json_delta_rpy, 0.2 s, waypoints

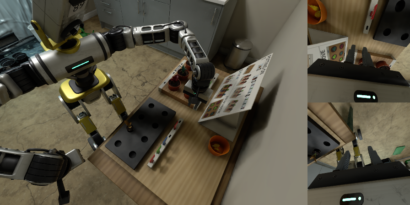R 403 -220 174, -34 2 -94, -6 -100 0, 54. L 496 328 158, 0 0 -100, -97 -26 0, 22. Base. Camera 702 -84 748, -46 38 -81, 64 77 0

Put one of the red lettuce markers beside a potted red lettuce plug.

{"right": {"position": {"x": 0.0, "y": -0.1, "z": -0.1}}, "left": {"position": {"x": 10.5, "y": -50.9, "z": -3.0}, "rotation": {"roll": -0.2, "pitch": -0.1, "yaw": 0.0}}, "base": {"forward": -0.1, "left": 0.0, "turn_left": 0.0}}
